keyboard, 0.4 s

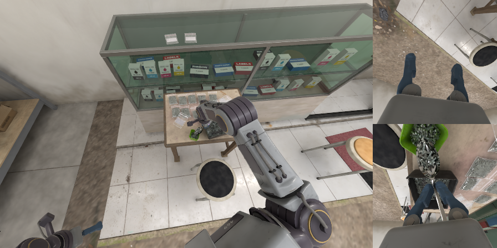R 112 674 349, 16 98 7, -56 3 83, 5. L -332 532 -132, 0 100 0, 85 0 53, 72. Base. Head -32 62. Camera 1434, 0 88 47, 100 0 0

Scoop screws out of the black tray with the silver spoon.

R> a12 r11 s5 i12 q5 l11 x5
